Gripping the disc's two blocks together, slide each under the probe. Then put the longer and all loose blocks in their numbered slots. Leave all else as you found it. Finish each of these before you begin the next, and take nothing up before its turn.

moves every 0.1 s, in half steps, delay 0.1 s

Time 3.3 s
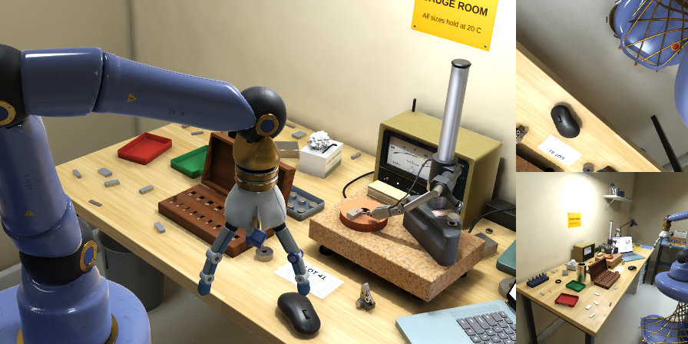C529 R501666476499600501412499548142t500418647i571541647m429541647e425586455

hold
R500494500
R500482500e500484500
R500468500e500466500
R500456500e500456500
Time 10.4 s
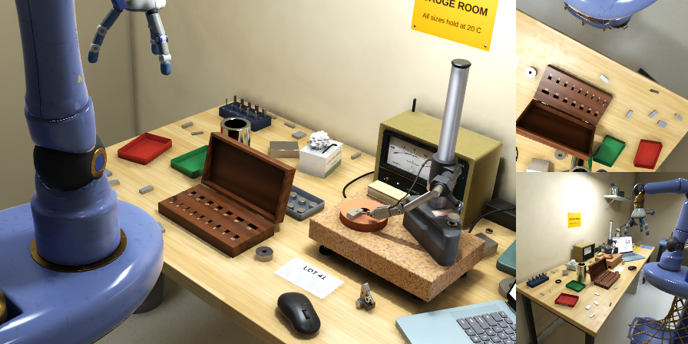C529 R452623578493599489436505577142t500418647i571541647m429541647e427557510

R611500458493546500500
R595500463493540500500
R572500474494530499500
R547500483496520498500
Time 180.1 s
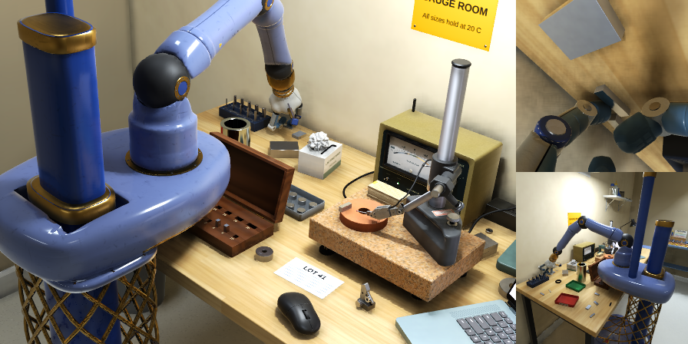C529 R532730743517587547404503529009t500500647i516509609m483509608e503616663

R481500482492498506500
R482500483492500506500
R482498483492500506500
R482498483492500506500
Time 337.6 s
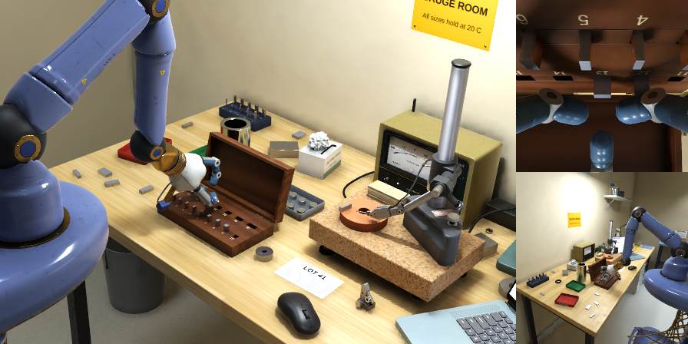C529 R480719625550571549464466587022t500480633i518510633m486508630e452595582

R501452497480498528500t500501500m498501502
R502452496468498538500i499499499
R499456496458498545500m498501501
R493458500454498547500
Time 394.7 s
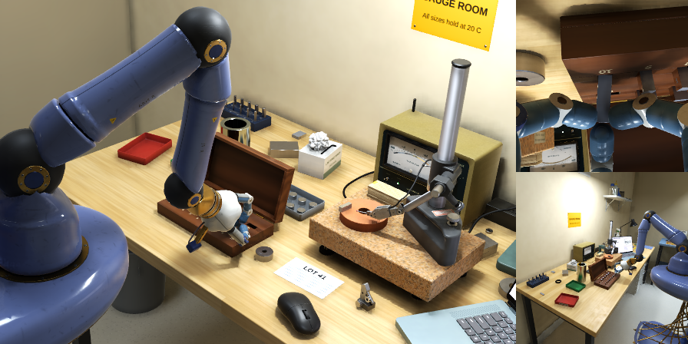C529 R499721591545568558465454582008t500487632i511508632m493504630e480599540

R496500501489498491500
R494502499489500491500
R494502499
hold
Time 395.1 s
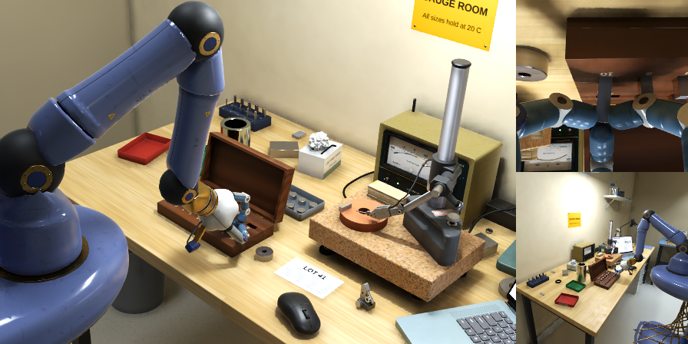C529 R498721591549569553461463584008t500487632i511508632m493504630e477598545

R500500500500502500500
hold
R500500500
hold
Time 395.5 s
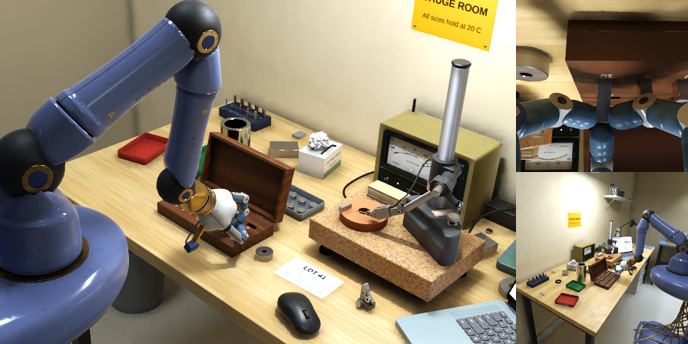C529 R497721591550569552461464585008t500487632i511508632m493504630e476598546

R497500499498500497500
R494502499494500494500
R494504499492500496500
R496502498493502497500
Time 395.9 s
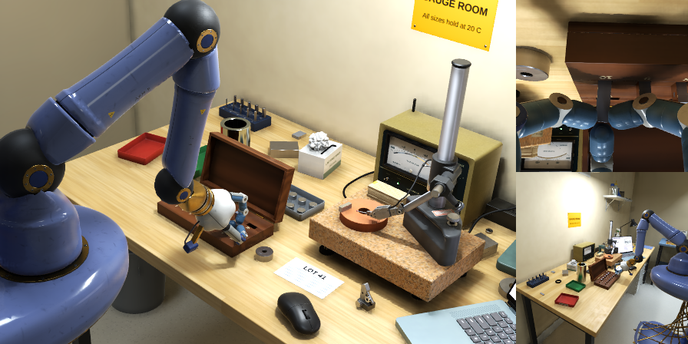C529 R497721591551569551460466585008t500487632i511508632m493504630e475598548

R496502498493502497500
R497504499t500503499i498496498
R498502501497500499500t500501499i499498499
Rt500499500i501500500
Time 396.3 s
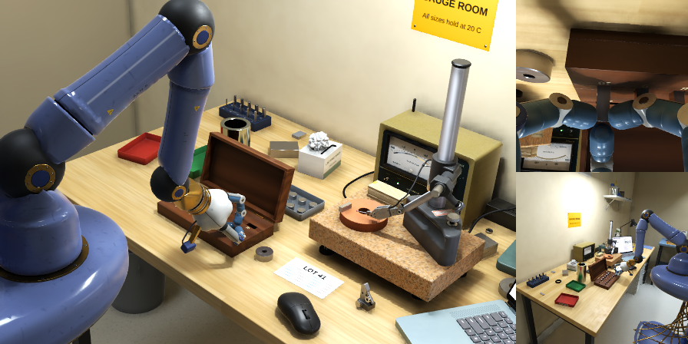C529 R496722591553570548460470587008t500487632i511508633m493504630e473598551

Rt500498500i501501500m499501500
Rt500497500i502501500m498501500
Rt500497500i503501500m495503501
Rm494503502
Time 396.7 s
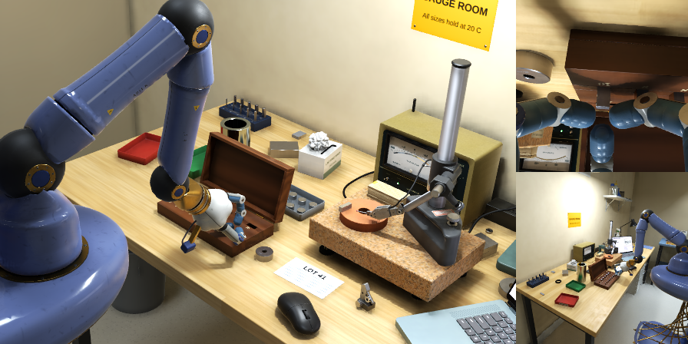C529 R496722591553571547460471587010t500485633i512508633m492505629e473598551

Rm495503502
Rm497502502
hold
hold
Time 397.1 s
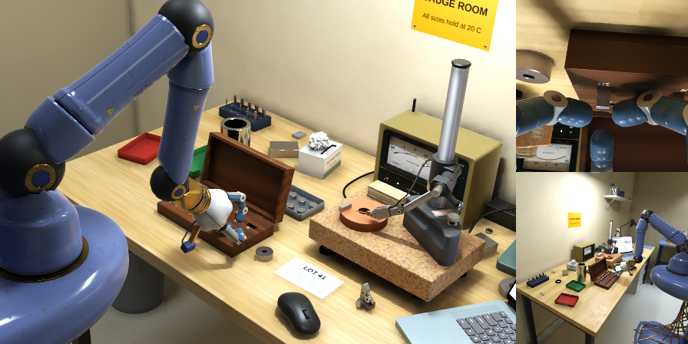C529 R496722591553571547460471587018t500483632i515509633m486508632e473598551

R497480495
R493460493498500501500
R494452494491500511500
R499454498482500524500
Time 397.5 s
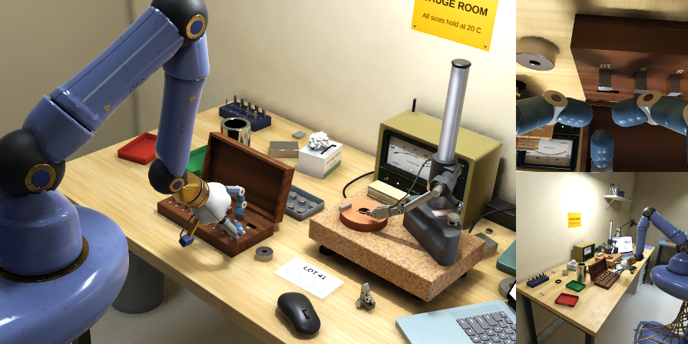C529 R495717590552572546461472587018t500483632i515509633m486508632e470593550

R501454497471500536500
R501456494463498542500
R496460498459498546500
R493462504459500546500t500497500i502501500m497501500
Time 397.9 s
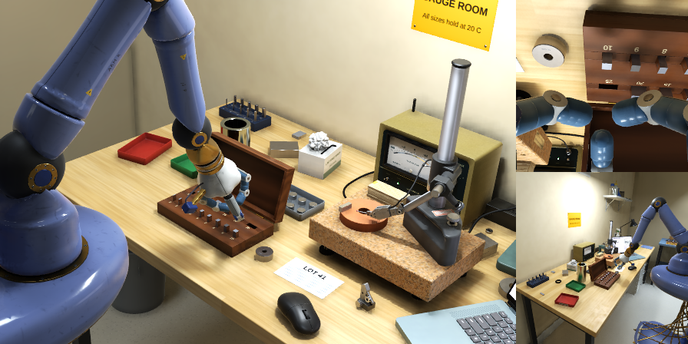C529 R494708588530591528466482592018t500483632i515509633m485508632e457578545

R497454521459502544500t500491500i507504500m493504500
R504448538462502537500t500491500i508504500m492505500
R510446565474504522500
R515446588489506509500m497502500
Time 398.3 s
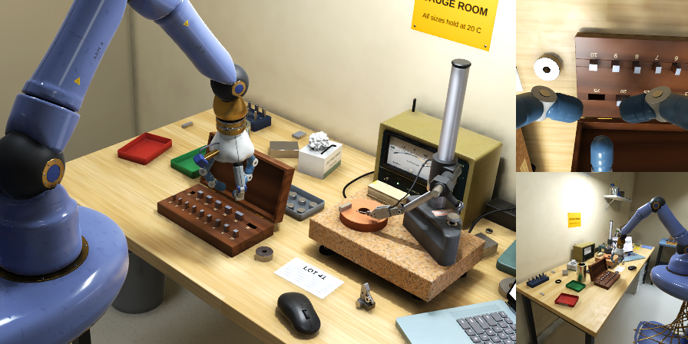C529 R493698593502600502471498596034t500475633i521512633m479512632e445579556

R516452593498506501500i501501500
R514460579500504500500
R511470560500504500500
R506478542
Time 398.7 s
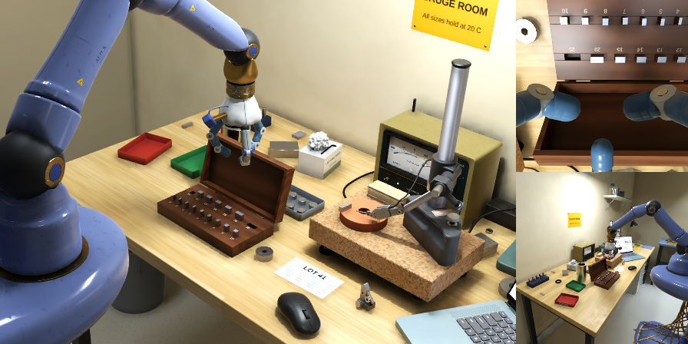C529 R496689611500600500474500597037t500473632i523513633m477513632e444585564

R503488522
hold
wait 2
B501500500
B505501500
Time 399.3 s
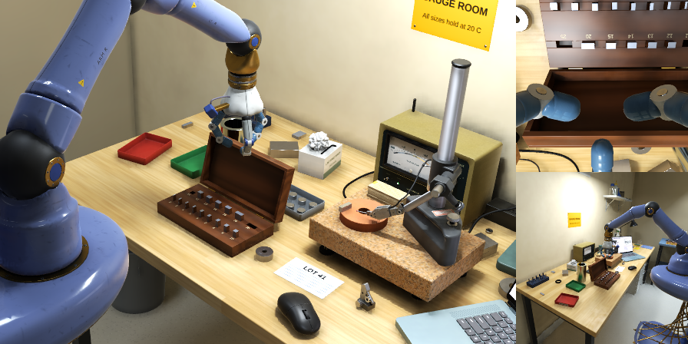C529 R497686615500600500475500597037t500473632i523513633m477513632e445587566

B510503500
B515505500
B520507500
B524509501
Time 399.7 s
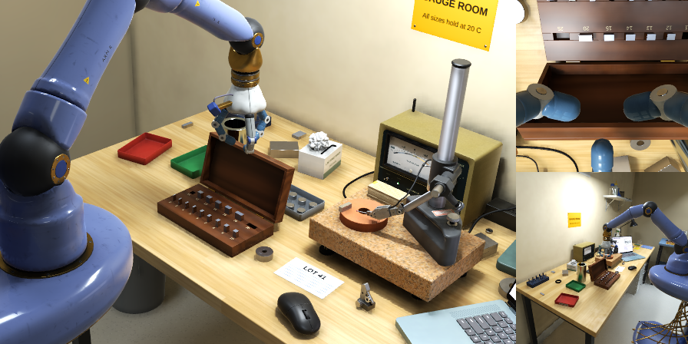C529 R499686618500600500475500597037t500473632i523513633m477513632e447587569

B529510501
B533511500
B536512500
B539513501
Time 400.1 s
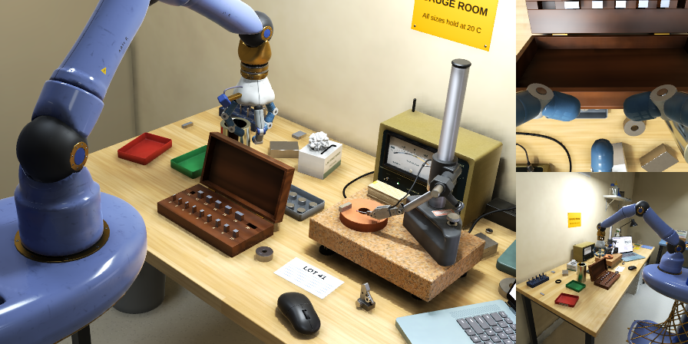C529 R505687630500600500475500597037t500473632i523513633m477513632e452587581

B541514501
B542514500
B543514500
B543515501
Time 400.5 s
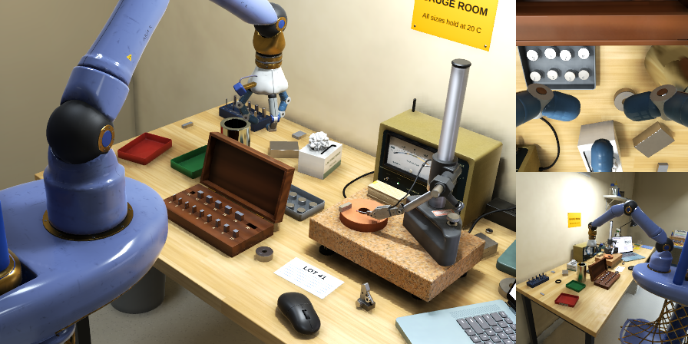C529 R513687647500600500475500597037t500473632i523513633m477513632e461587597

B543515501
B542514500
B540513500
B537512500
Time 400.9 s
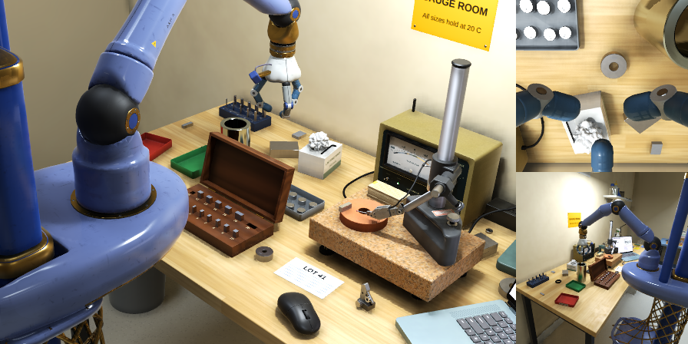C529 R521687664500600500475500597037t500473632i523513633m477513632e469587615

B535512501
B532511501
B528509500
B523508500
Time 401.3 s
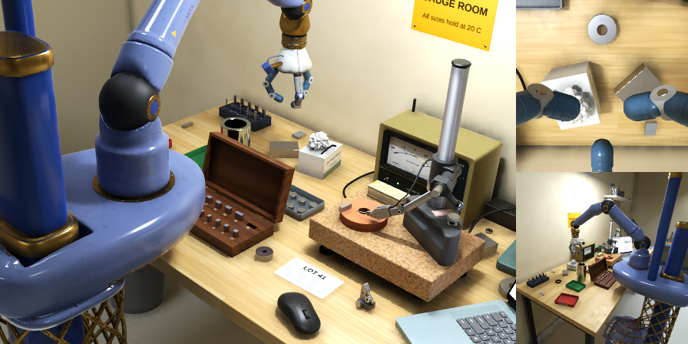C529 R529687679500600500475500597037t500473632i523513633m477513632e477587629

B518506500
B514504500
B509503500
hold
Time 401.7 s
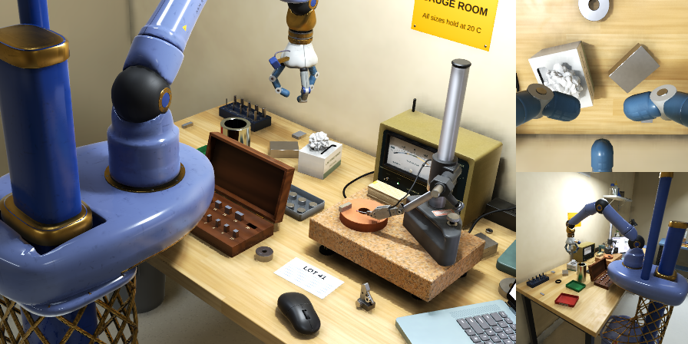C529 R533687687500600500475500597037t500473632i523513633m477513632e481587637

hold
hold
hold
hold
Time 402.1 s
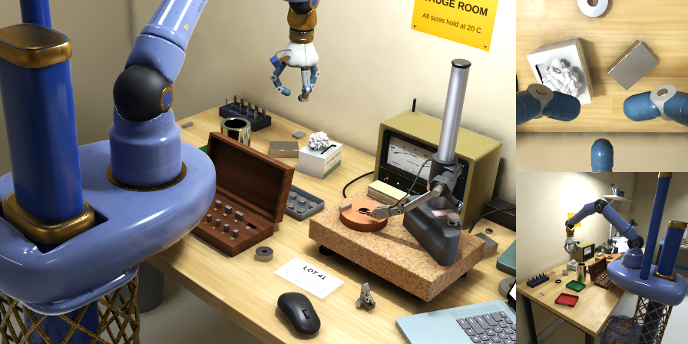C529 R533686687500600500475500597037t500473632i523513633m477513632e481587638

hold
hold
R499502503
R503512519506500494500
R507526539511500488500
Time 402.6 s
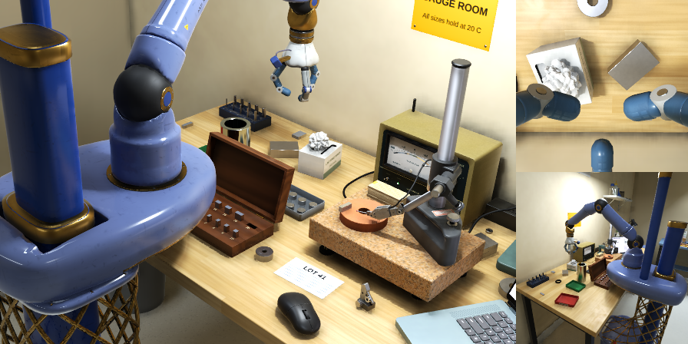C529 R533687688500600500475500597037t500473632i523513633m477513632e481587638

R511540560516500485500
R515552577522500478500
R515562588526500473500
R516564593527500472500
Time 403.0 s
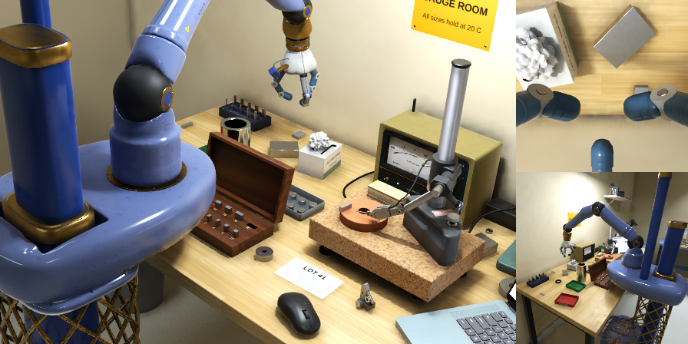C529 R536695700511599511474492596037t500473632i523513633m477513632e480592643

R517564594528500474500
R517566594528500474500
R514564582525500476500
R510560563520500480500
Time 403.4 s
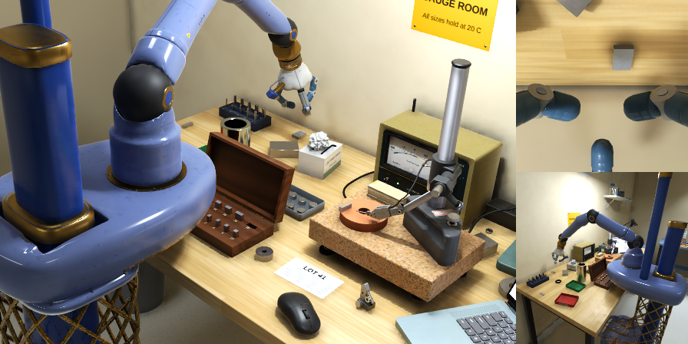C529 R540709721529591529472480594037t500473632i523513633m477513632e479605652

R507552536513500487500
R503540512
R500522500
hold
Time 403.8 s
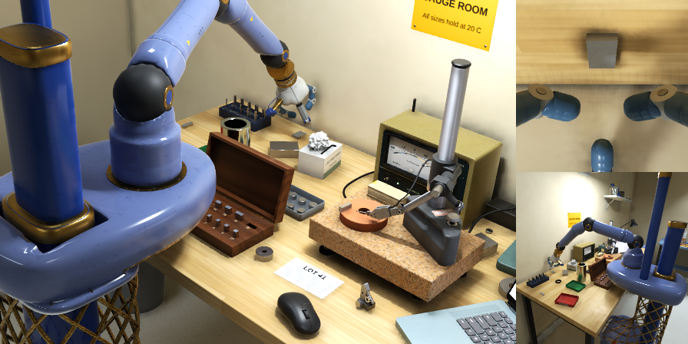C529 R542720730537585536470474592037t500473632i523513633m477513632e478617657

hold
hold
R500522500
R501542502
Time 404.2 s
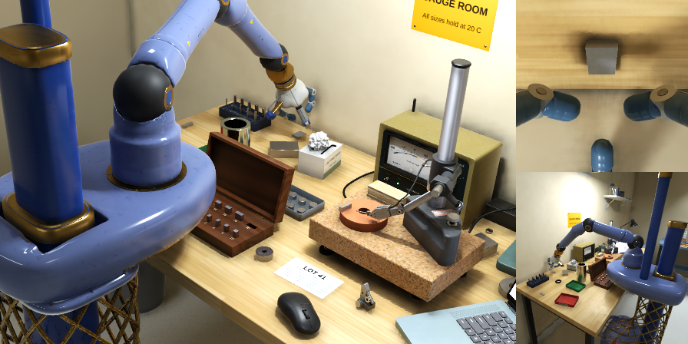C529 R541721730538585537469474592037t500473632i523513633m477513632e478617657

R503542501502500499500
R502532499
R500528500
R500524500
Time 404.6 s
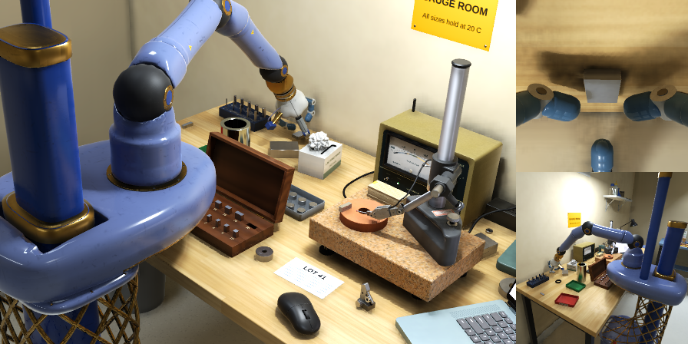C529 R542729730538585537469474591037t500473632i523513633m477513632e479624659

R500514500
hold
hold
R499500498501502502500t500505500i496497500m504498500
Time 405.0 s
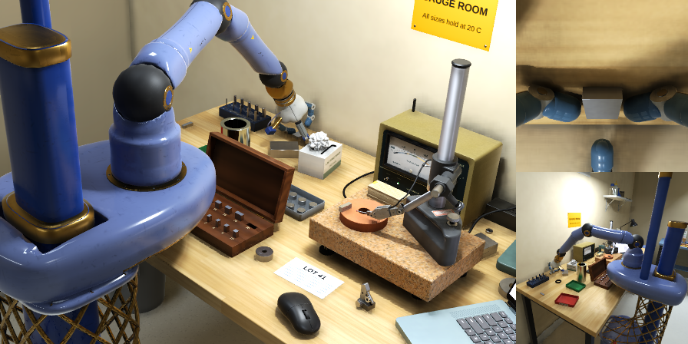C529 R542732730538585537469474591037t500474632i523513632m477513632e479626659

R497498499
Rm504498500
Rt500498500i496498500m504497500
Ri501500500m504497500
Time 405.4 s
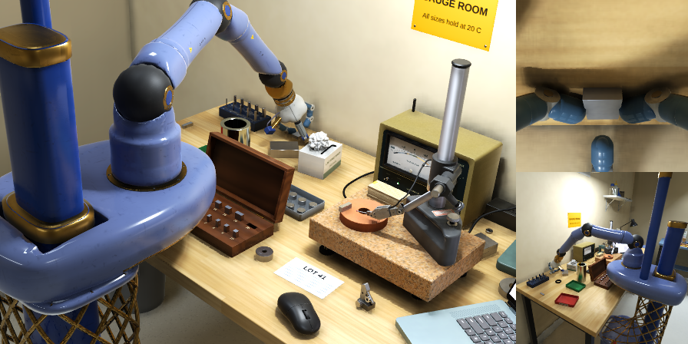C529 R541732730538585537470473592029t500478632i520511633m481511632e479626659

Rt500500499i498499499m501499499
Rt500504498i495497497m503498497
R500498500t500508497i491495495m506496495
R500494500i492494495m506496496
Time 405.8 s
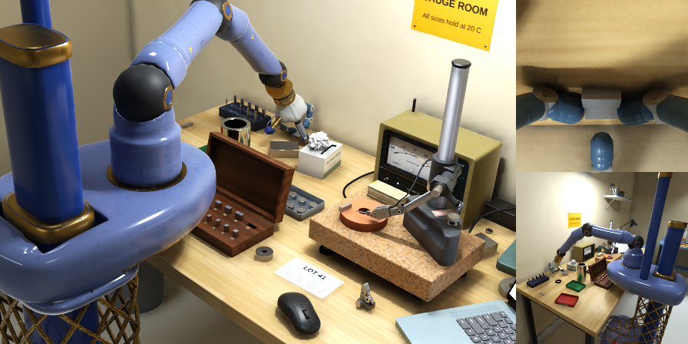C529 R541732730538585537470473592025t500477632i517511632m485509630e479626659

R500488500t500507497m505497498
R500484500t500507497i494491496
R500482500
R500486500
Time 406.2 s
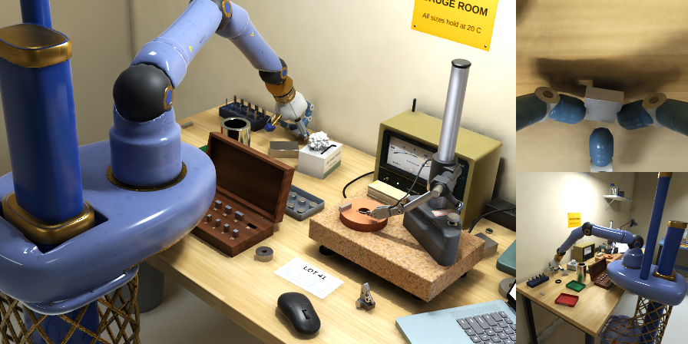C529 R541729730538585537470473592019t500478633i515513632m490505628e479624659

hold
Ri496490495
hold
R501496497
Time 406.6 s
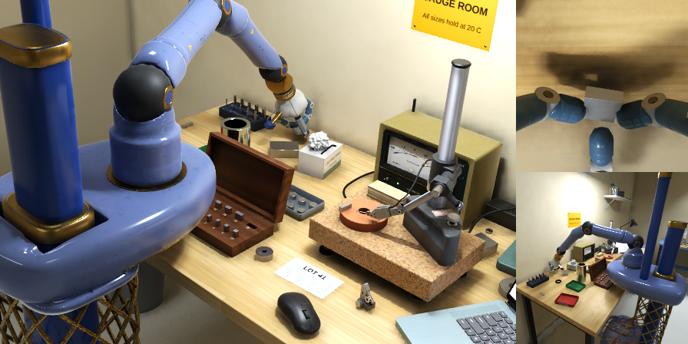C529 R541728730538585537470473592019t500478633i515512632m491505628e479623658

R498478497
R489462495
R463460481i497490496m499501501
R435468464498500501500
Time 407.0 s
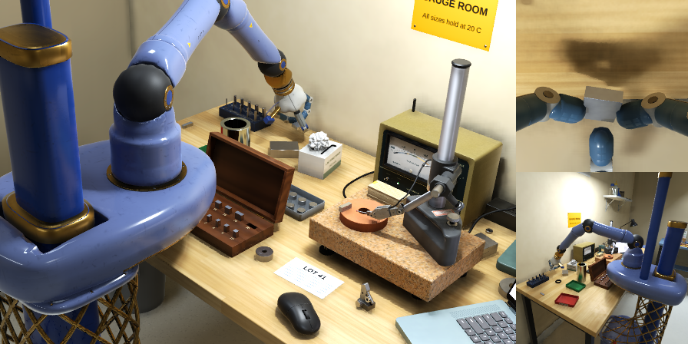C529 R540723729538585537470473592019t500478633i515512632m490505628e478619658

R411472453
R400472447
R395470443
R394470441
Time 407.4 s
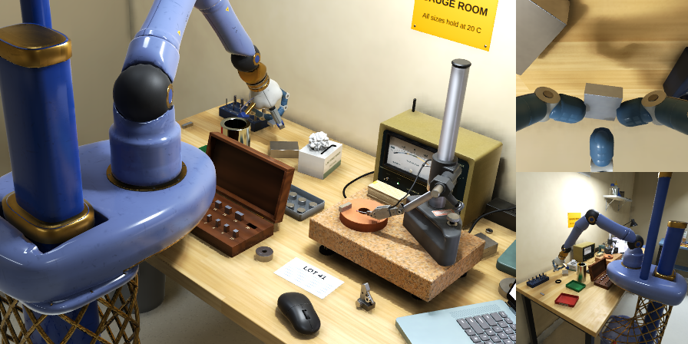C529 R520717718538585538470473591020t500478633i516512633m490506628e466604655

R394472441
R392472442
R402474447
R416476453
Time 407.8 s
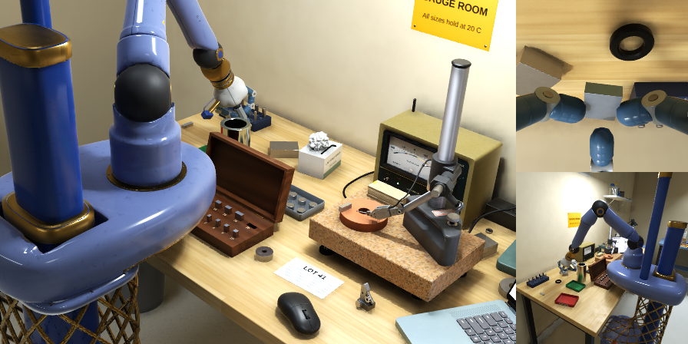C529 R498710706537585538470473591020t500478633i516512633m490506628e448591649

R436482465
R457488478
R478496488
hold
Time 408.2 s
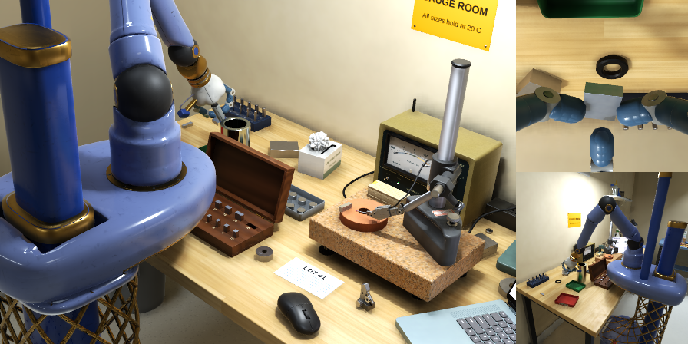C529 R485707699537585537470473592020t500478633i516512633m490506628e435585643

hold
Rt500508495i496490495m501500500
hold
hold
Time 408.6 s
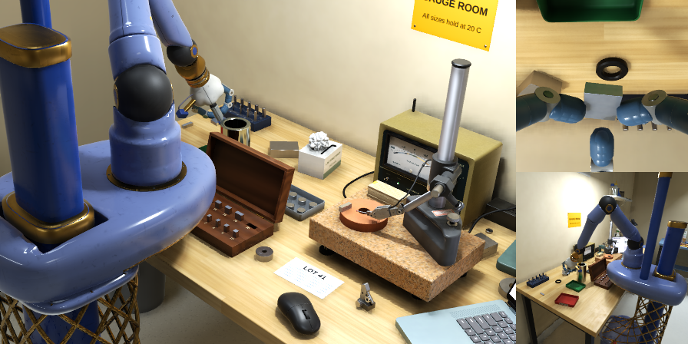C529 R485707699537585537470473592020t500478633i517511633m490506628e434585642

B497500500
B489499500
B477498500
B465497500
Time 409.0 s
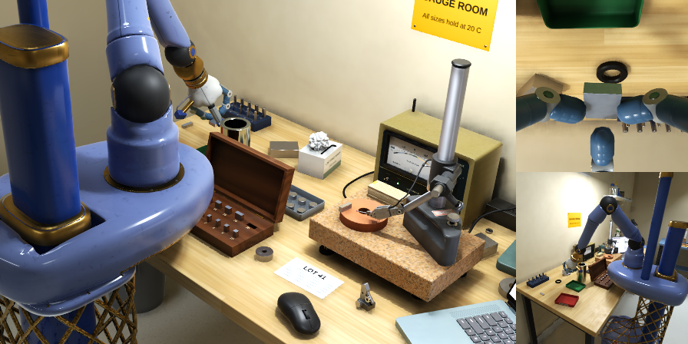C529 R483707696537585537470473592020t500478633i518511633m491506628e433585641

B455496500
B447495499
B441494499
B437494500
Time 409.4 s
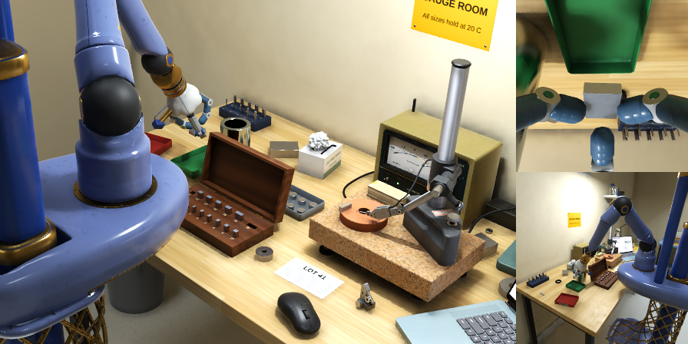C529 R470707680537585537471473592020t500478633i518511634m491506628e421585626

B435494500
B438494500
R501500502 B441494499
B446495499
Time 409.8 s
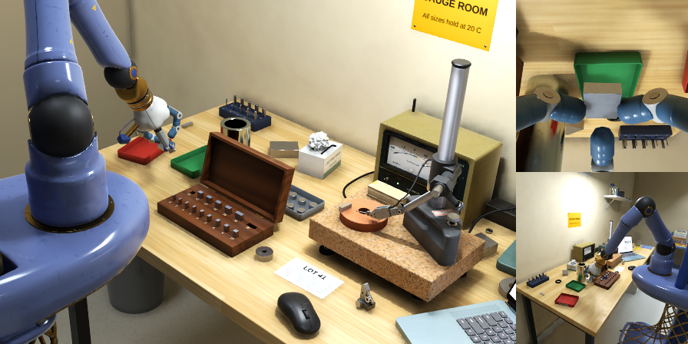C529 R452707660537585537471473592020t500478633i518511634m491506628e404585606

B455496500
B466497500
B478497500
B490499500
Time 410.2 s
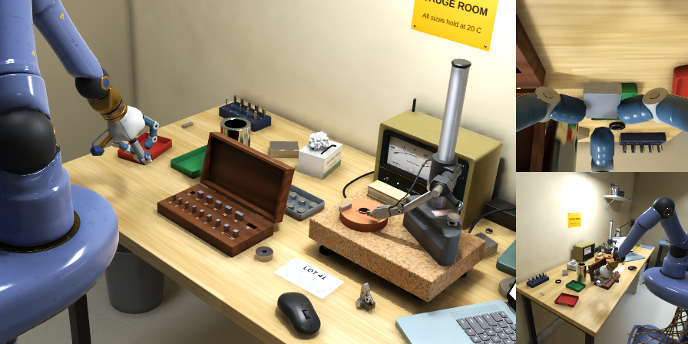C529 R441707646538585537471473592020t500478633i518511634m491506628e391585591

hold
hold
hold
hold
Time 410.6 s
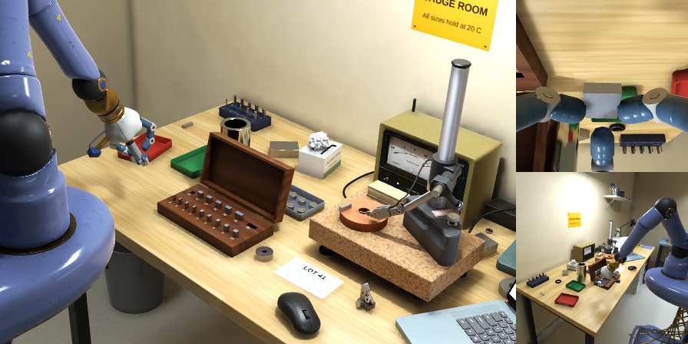C529 R440707645537585537471473592020t500478633i518511634m491506628e389585589

hold
R501490502499500491500
R499488503498498487500
R498526504498498494500
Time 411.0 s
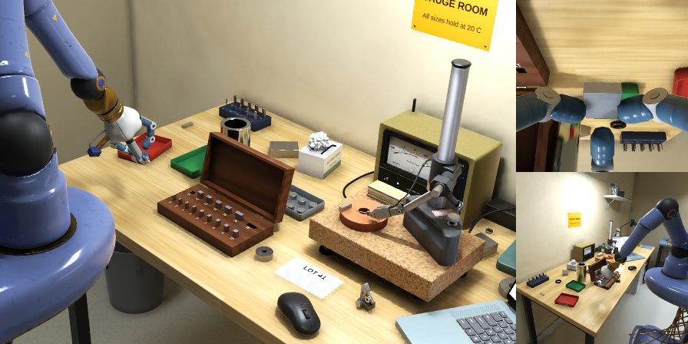C529 R440706645540584536469475592020t500478633i518511634m491506628e386586588

R502570503501500504500
R504584499502500506500
R499576498502500506500i493490494
R499564498
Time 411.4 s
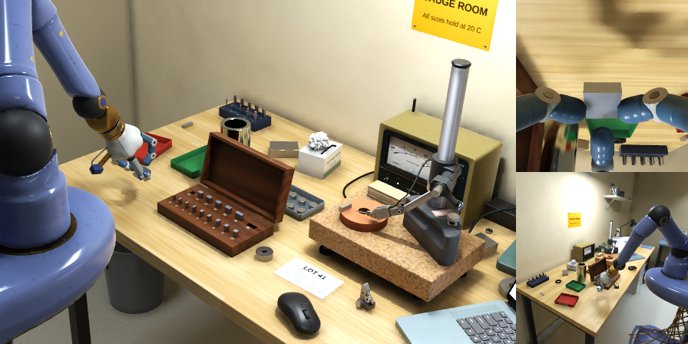C529 R441720646539584537469474592020t500478633i518511634m491506628e388594595

R502554499
R499538498501500502500
R499524498
R502516499
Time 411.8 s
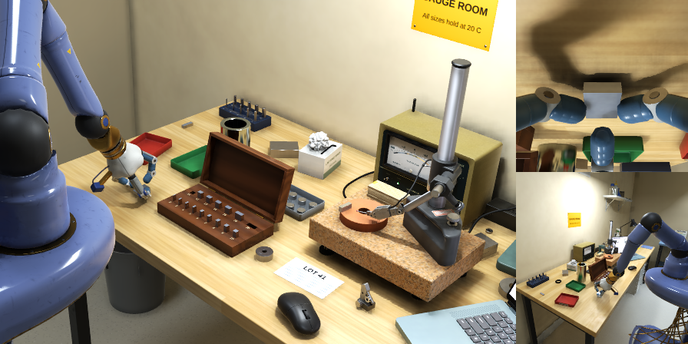C529 R440730646538585537470474592020t500478633i518511634m491506628e392602601

R500514500
hold
R497506499
hold
